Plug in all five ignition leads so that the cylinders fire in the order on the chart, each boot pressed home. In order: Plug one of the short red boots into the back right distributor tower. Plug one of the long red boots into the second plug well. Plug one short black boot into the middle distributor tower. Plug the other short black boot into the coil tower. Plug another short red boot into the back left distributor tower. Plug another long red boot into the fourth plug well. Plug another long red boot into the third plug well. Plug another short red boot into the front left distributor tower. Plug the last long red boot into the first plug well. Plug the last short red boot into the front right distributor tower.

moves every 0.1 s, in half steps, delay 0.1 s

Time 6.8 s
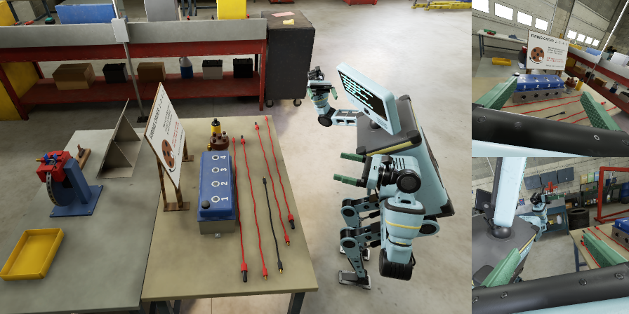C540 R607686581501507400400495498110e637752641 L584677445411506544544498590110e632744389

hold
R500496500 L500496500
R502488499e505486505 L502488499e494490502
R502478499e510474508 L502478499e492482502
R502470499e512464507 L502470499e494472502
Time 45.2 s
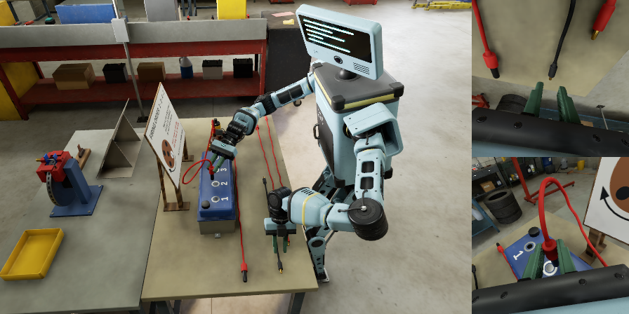C540 R470716483450541424416500554023e535701592 L535753409501591458600500503025e590677385

hold
R501502498
R505504495
R509506494
R512508491
R512510491
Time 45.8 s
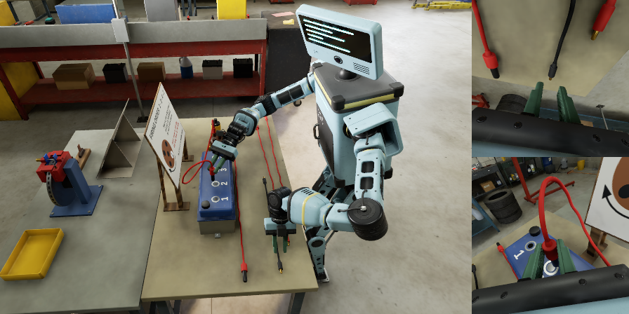C540 R470717483450541424416500555023e536702592 L535753409501591458600500503025e590677385

R512510491
R507510494
R503512497
R502514499
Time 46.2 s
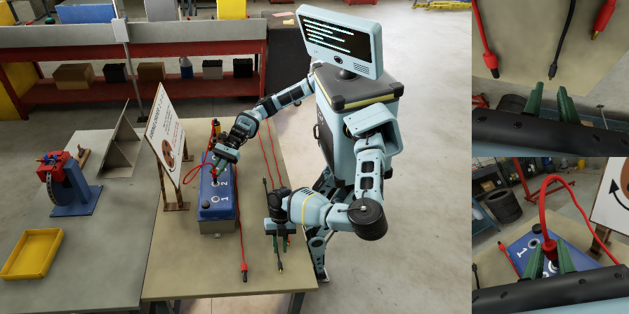C540 R473719481450541424416500555023e537704590 L535753409501591458600500503025e590677385

R500512500
R500510500
R500508500
hold
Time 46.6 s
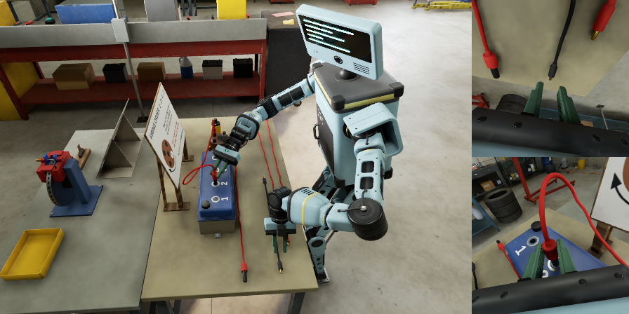C540 R473722481450541424416500555023e537705590 L535753409501591458600500503025e590677385

hold
hold
R500504500
R500510500
R500518500
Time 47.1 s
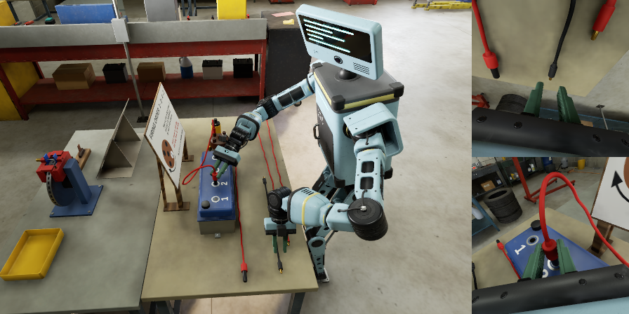C540 R473723481450541424416500555023e538706590 L535753409501591458600500503025e590677385

R501522502
R501526502
R500534500
R500532500
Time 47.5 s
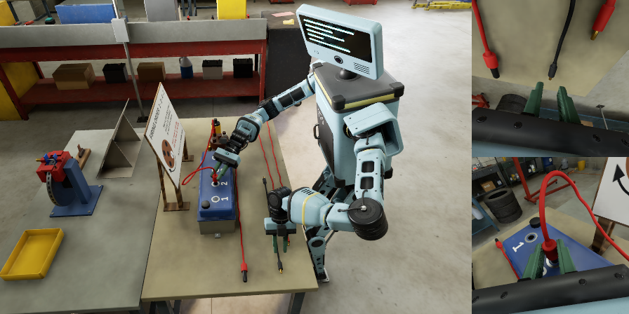C540 R473726481450540423416500555023e539707590 L535753409501591458600500503025e590677386

R500540500
R500544500
R500534500
hold
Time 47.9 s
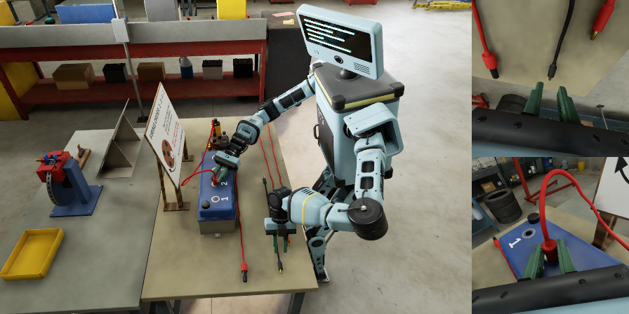C540 R473730481450540423416500555023e540709589 L535753409501591458600500503025e590677386

hold
R500512500
R500506500
R500500500
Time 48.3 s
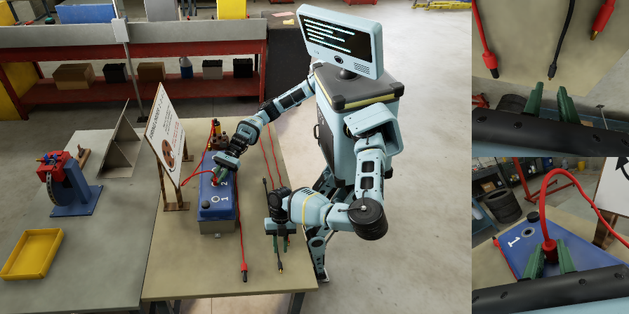C540 R473731481450540423416500555023e540709589 L535753409501591458600500503025e590677386

R500498500
hold
R501496502 L500500500
hold
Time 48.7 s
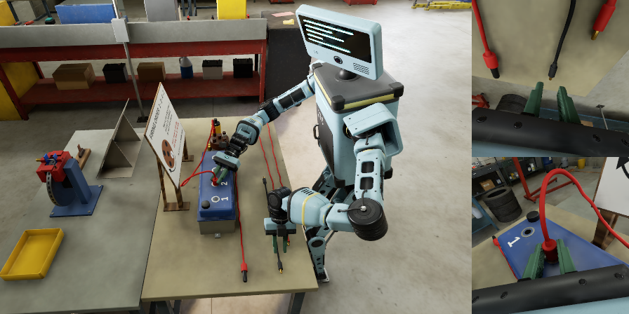C540 R473731481450541424416500555023e540709589 L535753409501591458600500503025e590677385

hold
R501496502500500500515
hold
R502502501502500499500
hold
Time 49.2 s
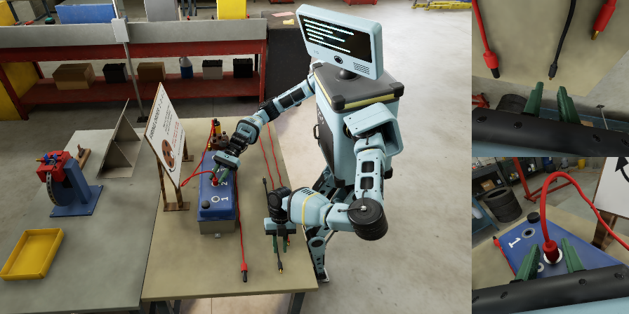C540 R473730481450541424416500555038e540709589 L535753409501591458600500503025e590677385

hold
R500500500
hold
R504496507
R508492514
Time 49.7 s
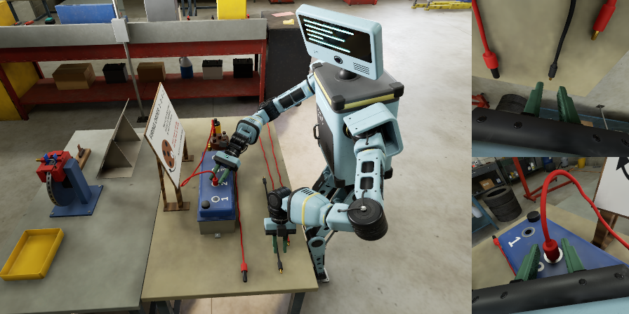C540 R473730481450542424416500554038e540709589 L535753409501591458600500503025e590677385

R517488524
R526482534503498497500e499496544
R530474544509498494500e493484550
R533464545514498492500e488472549
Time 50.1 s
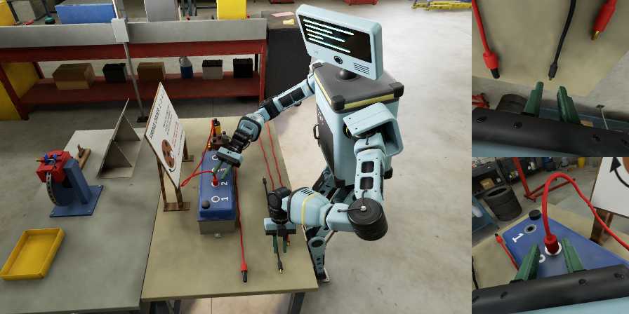C540 R476727486451543424416500554038e540709596 L535753409501591458600500503025e590677385

R535462544522498488500
R532460543527498484500
R532458541530496481500
R534456541532496479500
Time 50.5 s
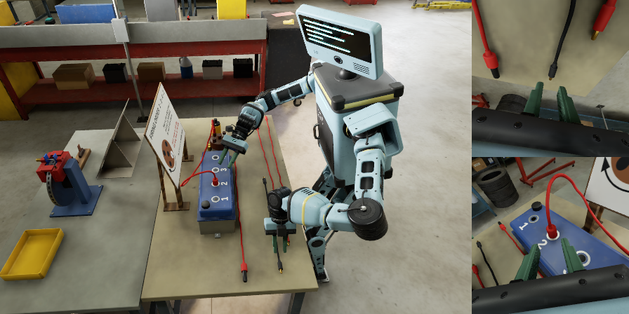C540 R484719496456557431415499553038e537701605 L535753409501591458600500503025e590677385

R534456541532496481500
R533460539532496481500
R534472534532496479500
R536488527532496479500
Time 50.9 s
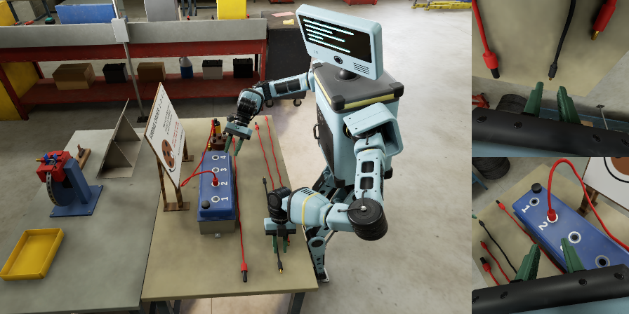C540 R491710505467577445413499550038e531688606 L535753409501591458600500503025e590677385

R537512521532496481500
R536530517533494483500
R537546513533490485500
R538554510532488489500
